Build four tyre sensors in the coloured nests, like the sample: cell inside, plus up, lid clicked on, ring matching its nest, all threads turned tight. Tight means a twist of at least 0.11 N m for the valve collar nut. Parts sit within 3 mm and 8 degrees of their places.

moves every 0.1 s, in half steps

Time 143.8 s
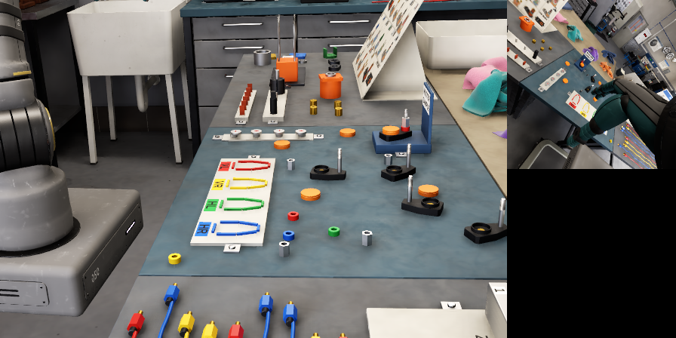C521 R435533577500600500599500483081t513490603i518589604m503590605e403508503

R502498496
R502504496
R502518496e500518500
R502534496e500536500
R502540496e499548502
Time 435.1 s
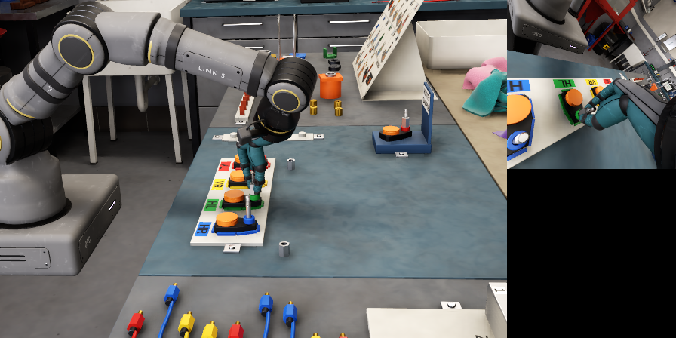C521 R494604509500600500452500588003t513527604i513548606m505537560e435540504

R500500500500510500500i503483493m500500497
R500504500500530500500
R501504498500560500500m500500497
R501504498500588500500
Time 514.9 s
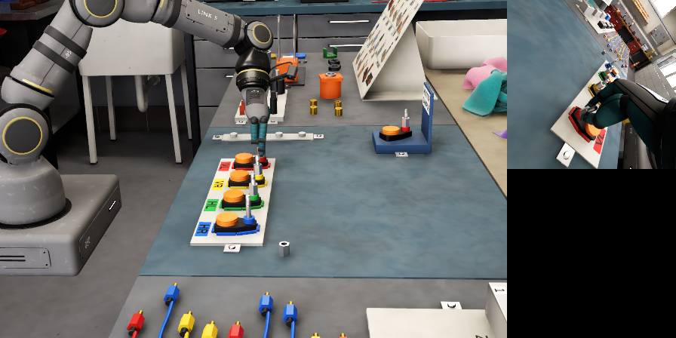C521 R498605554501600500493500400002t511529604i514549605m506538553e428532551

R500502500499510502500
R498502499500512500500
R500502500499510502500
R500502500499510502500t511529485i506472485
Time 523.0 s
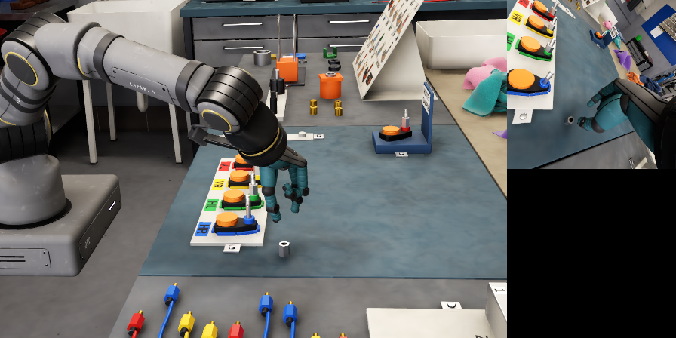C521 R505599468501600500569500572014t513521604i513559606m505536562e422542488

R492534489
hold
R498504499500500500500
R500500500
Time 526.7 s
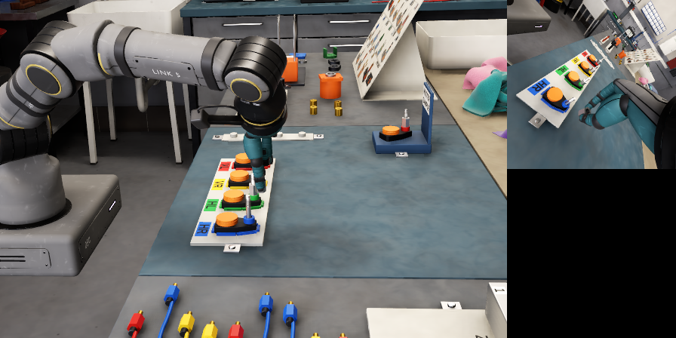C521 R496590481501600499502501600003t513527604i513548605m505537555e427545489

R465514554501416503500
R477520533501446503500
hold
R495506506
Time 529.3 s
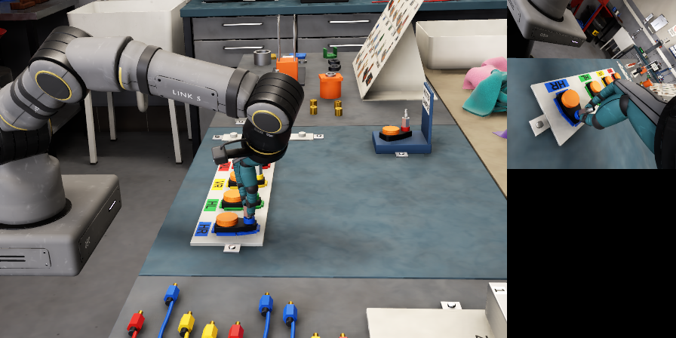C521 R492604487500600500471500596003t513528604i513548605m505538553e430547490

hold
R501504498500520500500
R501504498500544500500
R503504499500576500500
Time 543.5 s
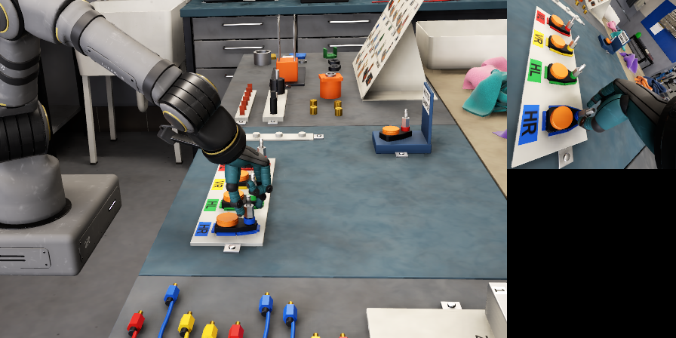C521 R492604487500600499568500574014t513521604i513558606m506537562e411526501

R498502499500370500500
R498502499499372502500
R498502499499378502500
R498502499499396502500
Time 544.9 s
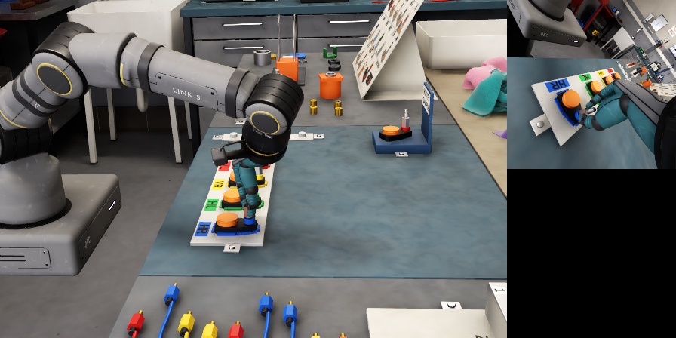C521 R492604487500600500471500596008t513525604i513553606m506537562e431546491

Rt500504500i501493500
Rt500504500i501493500
Rt500501500i500497499
Rt500507498i501492497m500500499
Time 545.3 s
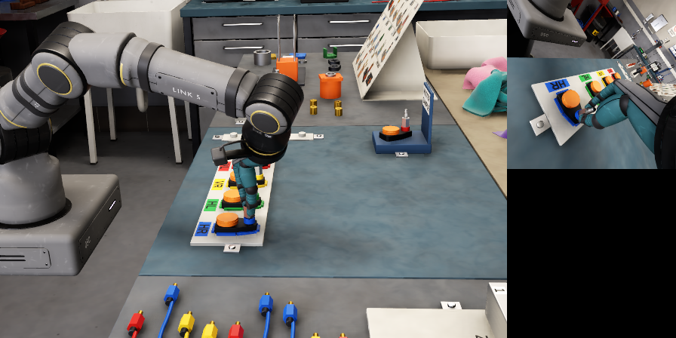C521 R492604487500600500471500596005t513526605i513549606m506537562e431546491

Rt501513495i502487494m500500497
Rt501517494i503484493
Rm500500497
R500500500500510500500t501517494i503484493m500500497
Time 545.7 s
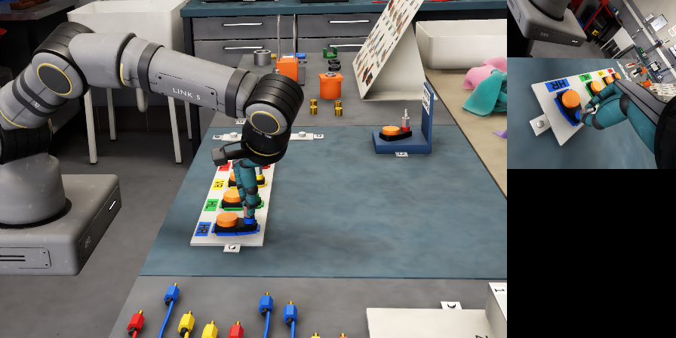C521 R492604487500600500472500596003t513527604i514548605m506537559e431546491

R500504500500530500500
R501504498500560500500m500500497
R501504498500588500500
R501502498500610500500
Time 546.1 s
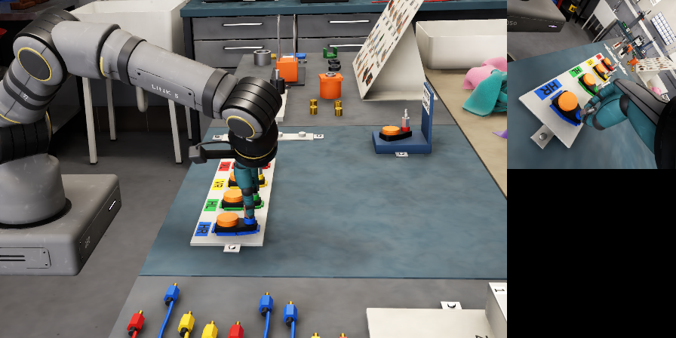C521 R492604487500600500508500600002t510528604i515548605m506537555e425541491

R501502498502624501500t505516495i501485494m500500498
R501502498502630501500
R501502498500632500500
R499502497500632500500t506516495m500501499
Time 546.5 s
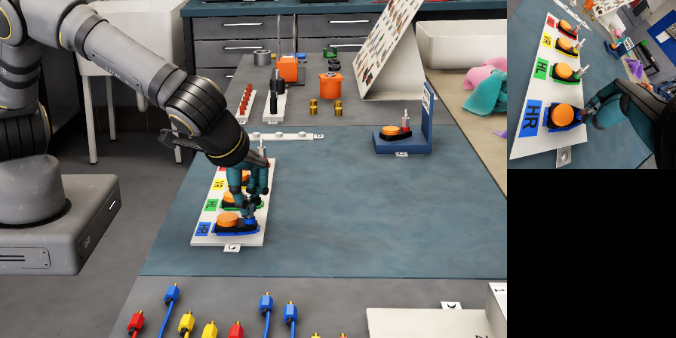C521 R492604487500600500575501566002t511527604i515548605m506537554e413528499

R499502497500632500500
R497502496500626500500t507517494m500501499
R499502497500618500500
R498502499498604499500
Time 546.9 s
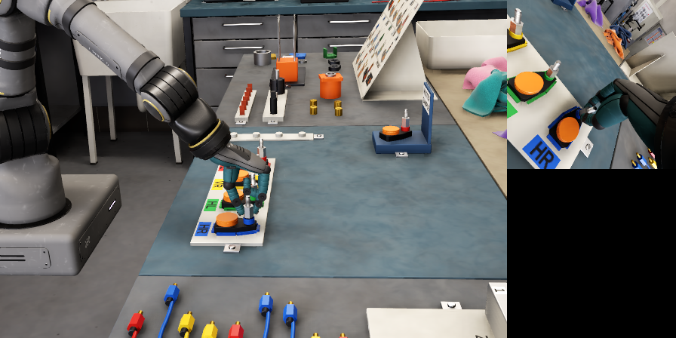C521 R492604486499600500600501498003t513528604i515549606m506538553e406520514

R500502500498584499500
R501502503499568497500
R501502503500556500500
R501502503500554500500
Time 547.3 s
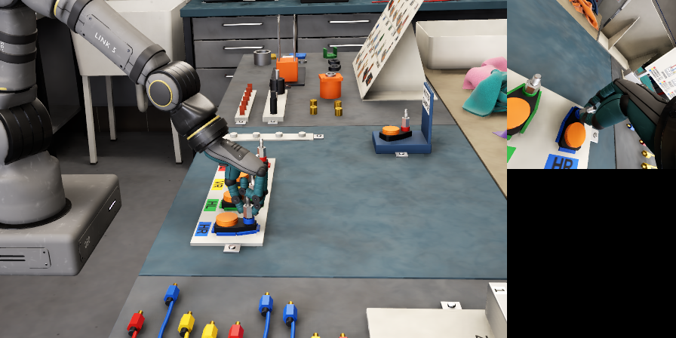C521 R492604486500600501591500458003t514528604i515549606m506538553e405518521

R502502501499554502500
R500504500499564502500
R500502500499580502500
R500502500497598501500
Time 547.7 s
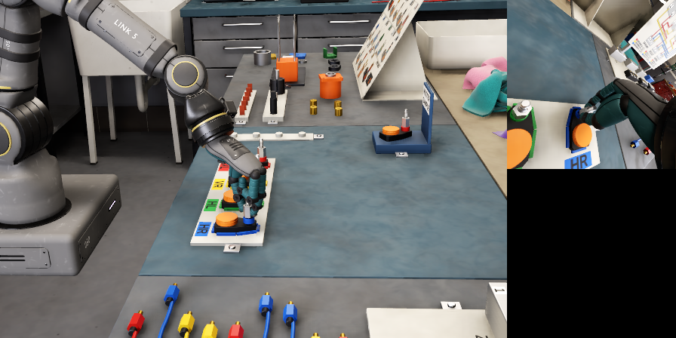C521 R492604486500600502567501426003t514528604i515549606m506538553e407518524

R501502498497614501500t504515495i501483493
R503502499496626503500
R501502498496630503500
R502502501496630503500
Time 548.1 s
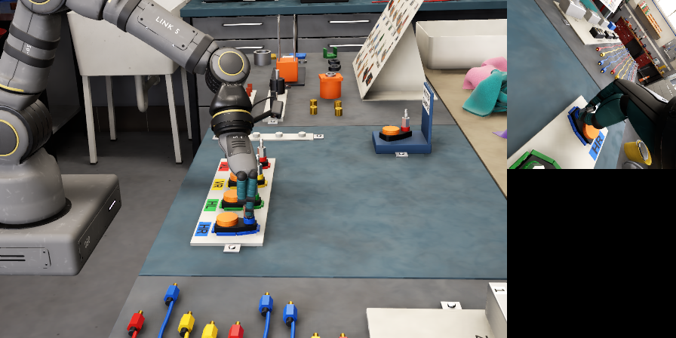C521 R492604486501600501500501400003t516528604i513548605m506538553e417522526

R499502502496628503500
R501502503498616504500e586556488
R501502503499594502500
R501502503501566503500
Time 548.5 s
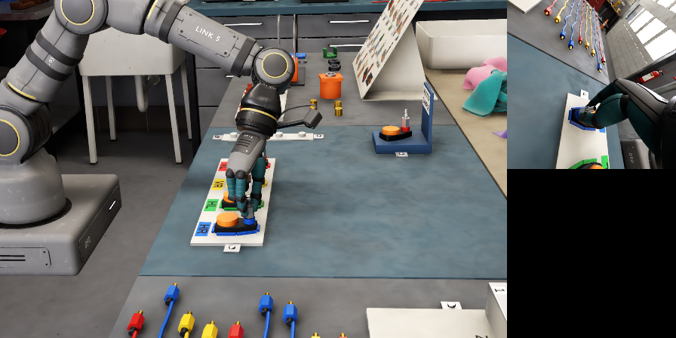C521 R492604486501600500440500420003t516528604i513548605m506538553e432530524

Rt501516494i503484494
R502502501501514503500
hold
R500502500
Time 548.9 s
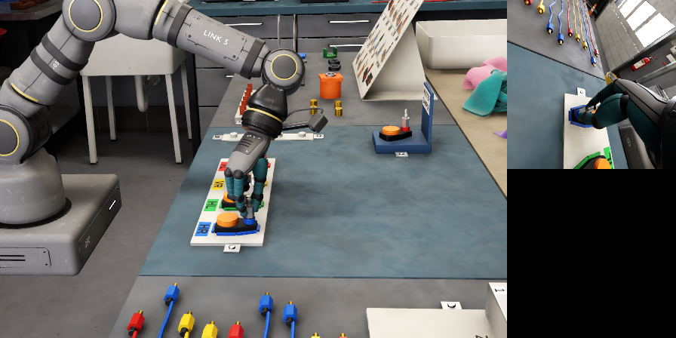C521 R491604486500600500431500427003t516527604i514549606m506538553e435533523

Rt500516494
Rt500512496i502487495
R502500501t500504499i501496499
R502498501t501500500i500501500
R502496501t500499500i499502500
R500498500500492500500t500499500i499502500
R500498500500474500500t500498500i500502500
R500498500500454500500t500494500i500507500m500500501
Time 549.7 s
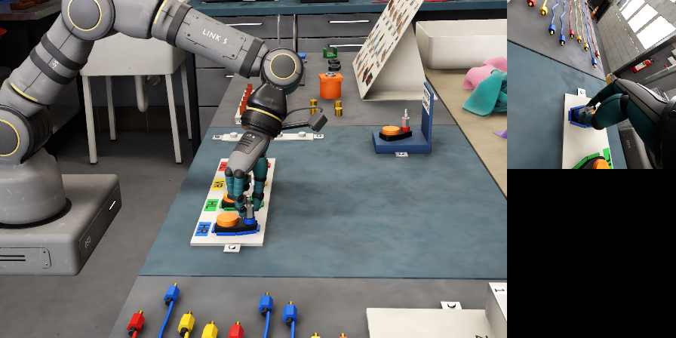C521 R492604486500600500435500424007t516525604i513552606m506538553e434532524

R500498500500424500500t499494500m500501503
R501498498500400500500t498496500m500500504
R501500498500382500500t498500500m500500505
R501500498498374499500t498501500m499500505
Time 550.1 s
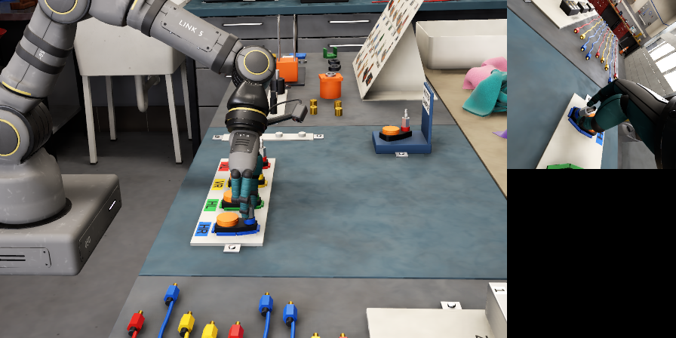C521 R492604486500600501482501402015t514520604i513558606m506538557e423525525

R500500500498370499500i500500499m499499504
R499498502500370500500t499500500m500500502
R500498500500380500500m500500501
R500498500501392498500m500500501
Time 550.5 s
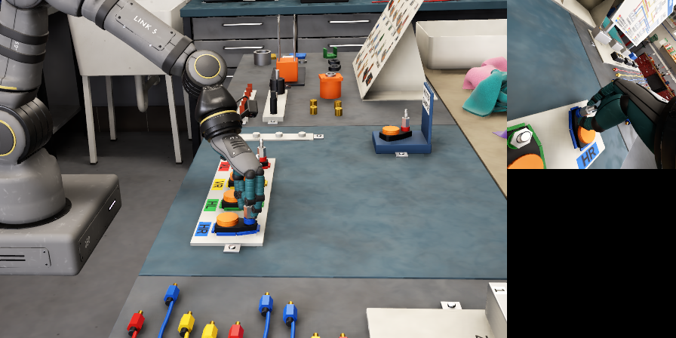C521 R492604487499600500555501416014t513521604i513558605m505538560e409519525

R503498499501412498500
R504498497499428497500
R503498495499440497500m500499501
R503498495501446498500
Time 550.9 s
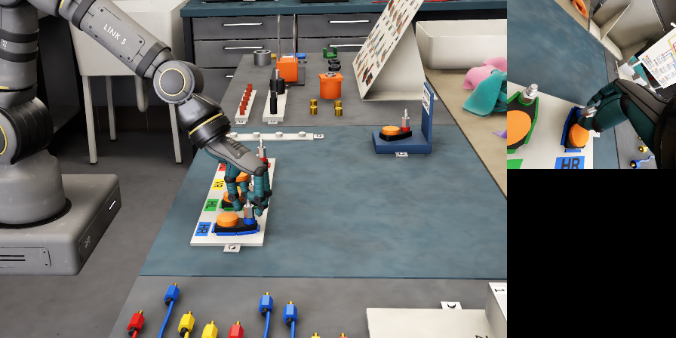C521 R492604487500600500587500451014t513521604i513558605m505537561e405518523

R502498496500444500500
R503500499500438500500
R503500499500424500500
R503498499501408498500
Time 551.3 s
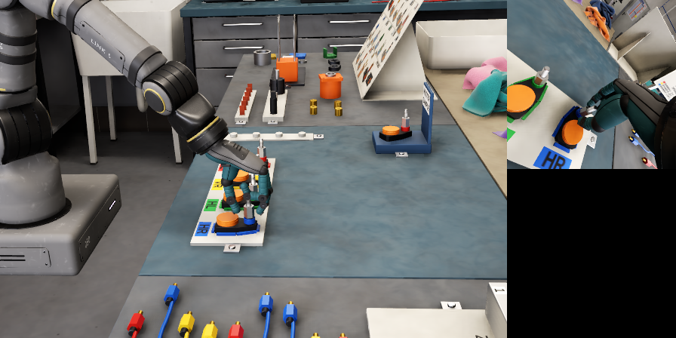C521 R492604486499600500599501485014t513521604i513558605m505537562e405519519

R504498500501390498500
R504498502501376498500
R502498501501370498500
R500500500501368498500
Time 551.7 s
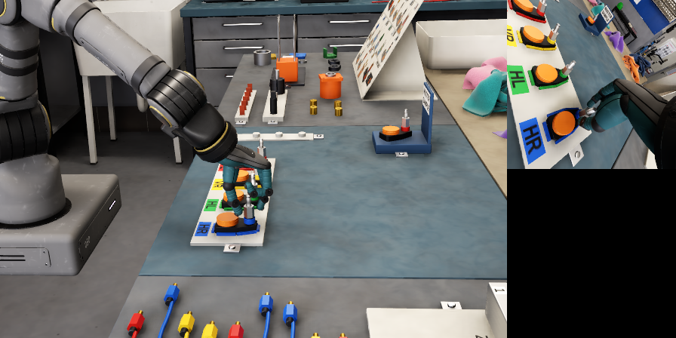C521 R492604487500600499586501551014t513521604i513558605m505537562e410523507

R500500500502368501500e557568414
R498502499502368501500
R498502499499372502500
R498502499499378502500
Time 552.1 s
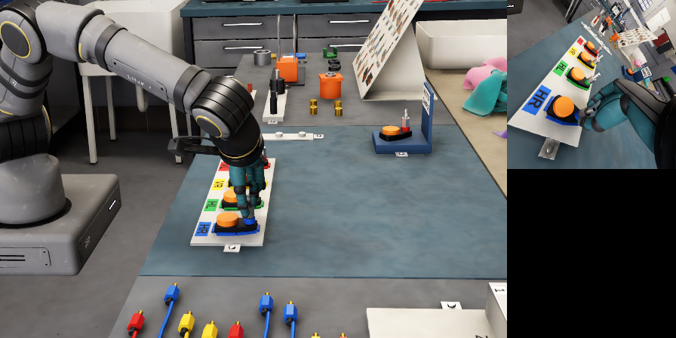C521 R492604487501600500525500597014t513521604i513558605m505537562e421535494

R498502499499398502500
R498502499499420502500
R499502502499452502500
R499500502499476502500
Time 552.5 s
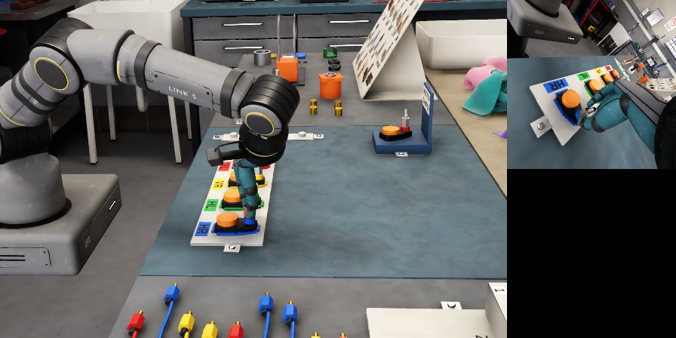C521 R492604487501600500474500597014t513521604i513558605m505537562e430545492

hold
hold
hold
Rt500503500i500499500
Rt500505500i500497500
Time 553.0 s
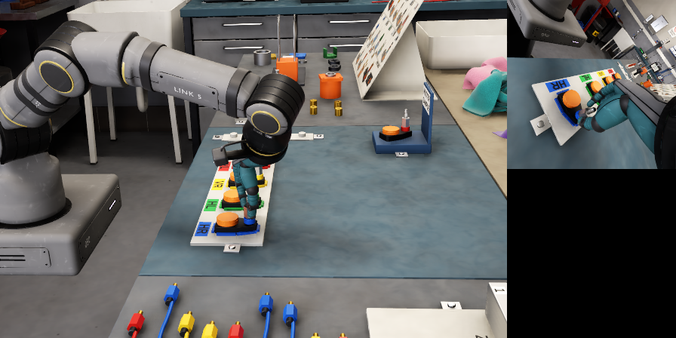C521 R492604487500600500471500596013t513521604i513558605m505537562e431546492

Rt500505500
Rt500504500i500497500
Rt500504500i500497500
Rt500504500i500497500
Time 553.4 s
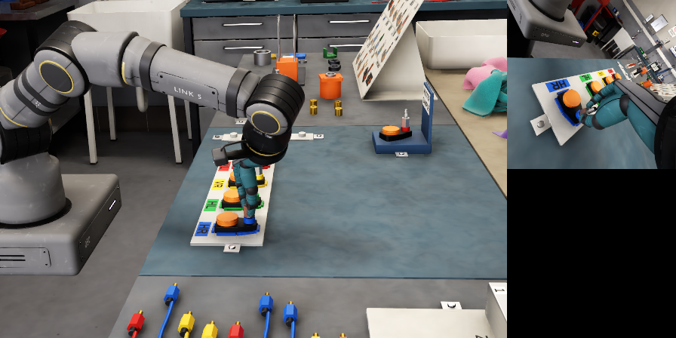C521 R492604487500600500471500596007t513526605i513555605m505537562e431546492

Rt500499500i500497500
Ri500497501
Ri500496500
Ri500495500
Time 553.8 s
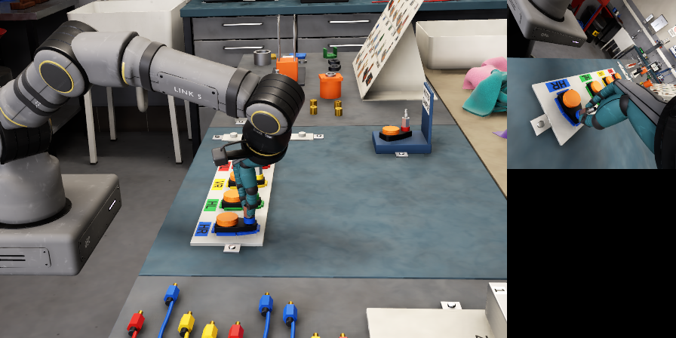C521 R492604487500600500471500596006t513525605i513551606m505537562e431546492

Ri501494500
Rt501507498i501494498
Rt501514496i502489496m500500498
Rt501519494i502485493m500500497
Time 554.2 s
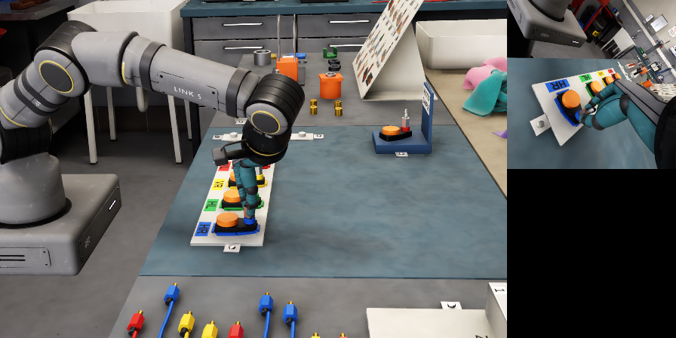C521 R492604487500600500471500596004t513526604i514549606m505537562e431546492

R500500500500504500500
R500502500500520500500i503484493m500500497
R503504499500544500500
R503504499500576500500t502517494m500500497
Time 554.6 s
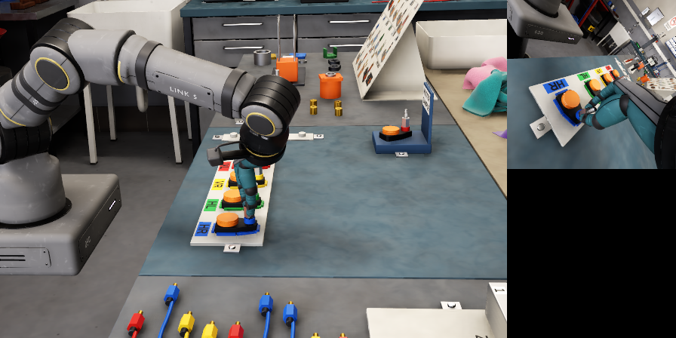C521 R492604487500600500481500598003t512527604i514548605m505537558e429544492

R503502499500602500500
R501502498500620500500
R501502498501628498500i502485494m500500498
R501502498501630498500
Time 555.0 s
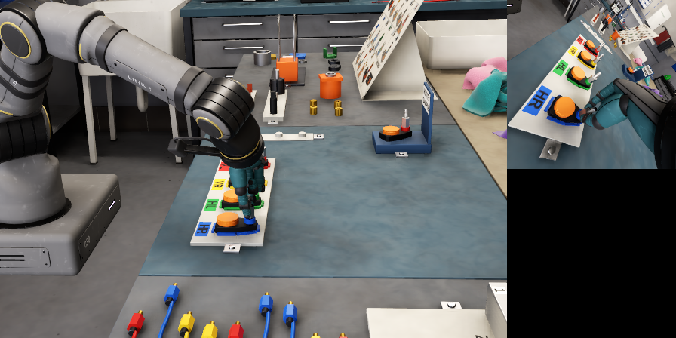C521 R492604487500600500545500590003t511527604i514548605m505537556e418532496

R502502496500630500500
R500502496500630500500t505517495m500501498
R500502496500630500500
R497502496498624499500
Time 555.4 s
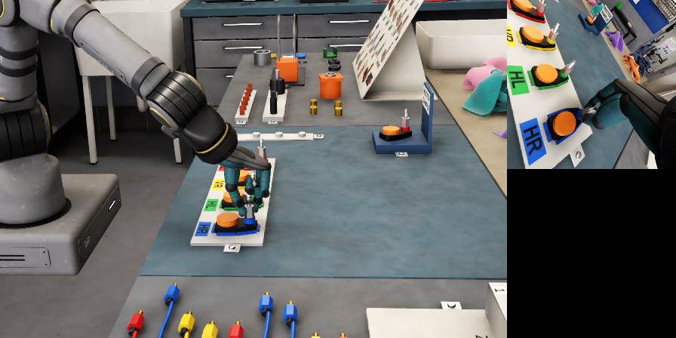C521 R492604487499600500595501532003t511528604i515548605m505538553e408522509

R497504496500612500500
R498504499498592499500
R500502500498574499500
R502502501498562499500
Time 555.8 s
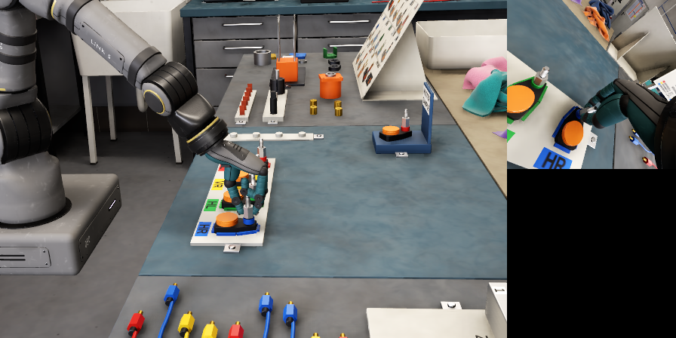C521 R492604486500600500596500473002t512529604i515550606m505538553e405518520

R502504501500554500500t505515494
R502504501500552500500
R500504500499556502500
R500504500499572502500
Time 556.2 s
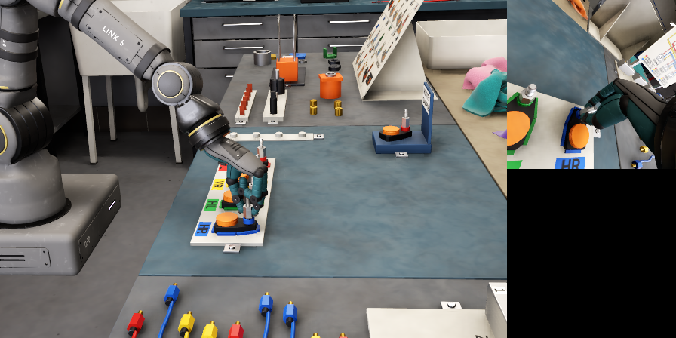C521 R492604487501600501583500444002t512529604i515549606m505538553e406518524

R501502498498588504500
R502502496496606503500
R502502496496620503500
R501502498496628503500
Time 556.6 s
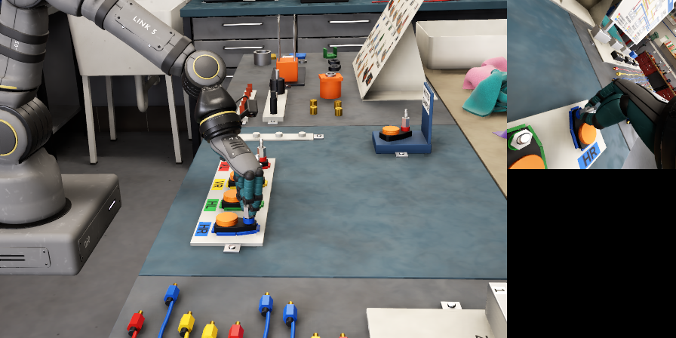C521 R492604487500600502538501408003t513529604i515549606m505538553e412520526

R501502498496632503500
R500502500496630503500
R500502500498624504500
R499502502498604504500
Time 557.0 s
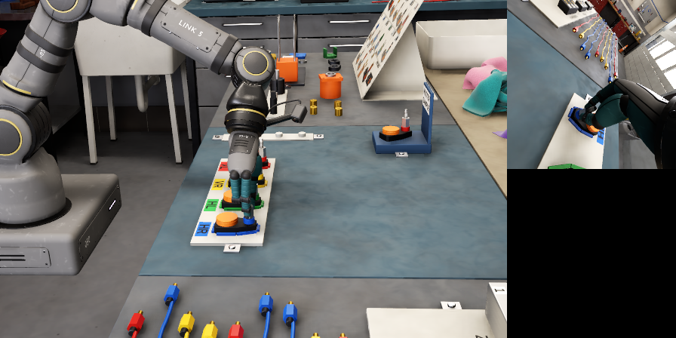C521 R492604486501600500463501407003t513528604i515549606m505538553e427527527

R499504502501582503500e558548486
R499502502499550502500
hold
hold
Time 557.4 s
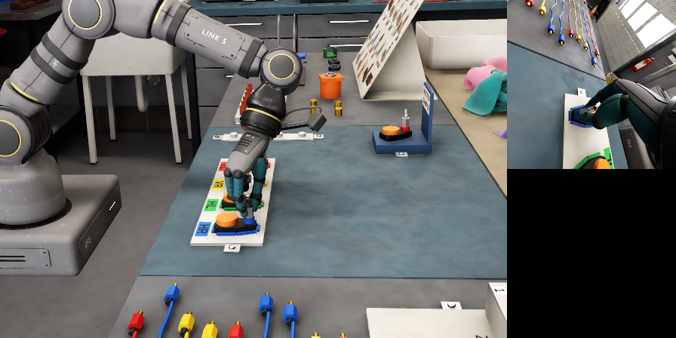C521 R491604486501600500432501427003t514528604i515549606m505538553e434533525

hold
hold
R502500501t502508498i501491497
R502498501t499500500i500499500
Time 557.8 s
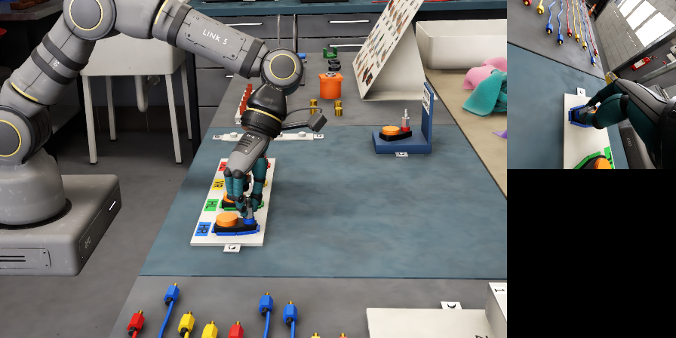C521 R491604487501600500431501427004t514528604i515549606m505538553e435533525

R500498500501496503500t500499500i500501500
R500498500501492503500t500499500i500502500
R501498498499476502500t501498500i500502500
R501498498500454500500t501498500i500503500
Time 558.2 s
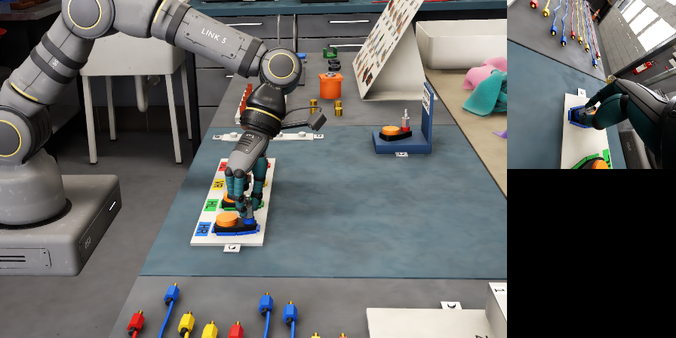C521 R492604486500600500437500422007t514525605i515552606m505538553e434533525

R501500498500424500500t500494500i499506500m500499503
R501498498500400500500t499496500m500500505
R501498498500382500500m500500505
R500498500500374500500i499501499m500500505
